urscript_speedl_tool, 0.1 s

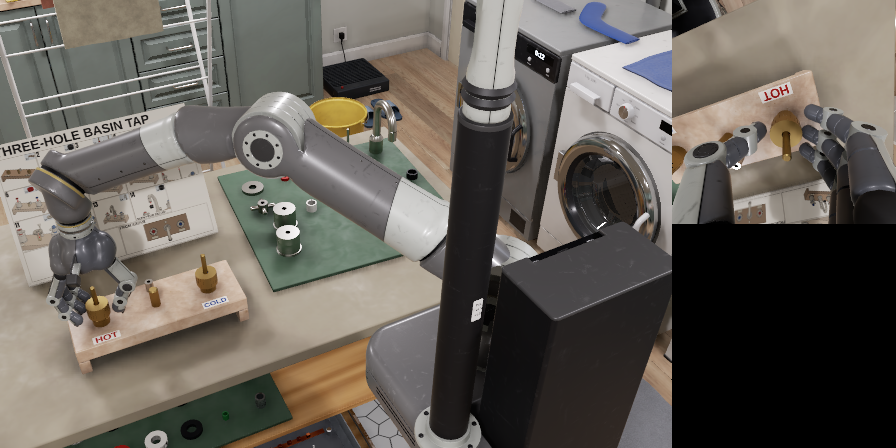R -459 949 999, 0 100 0, -100 0 -6, 47, tips 0 -36 176, 30 35 178, 0 34 178, -30 34 178. Base. Camera 1054, -1 61 79, 100 2 0

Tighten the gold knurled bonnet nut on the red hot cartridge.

speedl(in_tool([-0.009, 0.003, -0.001, 0.02, -0.02, -1.96]), a=5)
rq_move(175)
set_thumb([0.000, 0.000, 0.000])
set_index([0.000, 0.000, 0.000])
set_middle([0.000, 0.000, 0.000])
set_ring([0.000, 0.000, 0.000])
set_base([0.000, 0.000, 0.00])
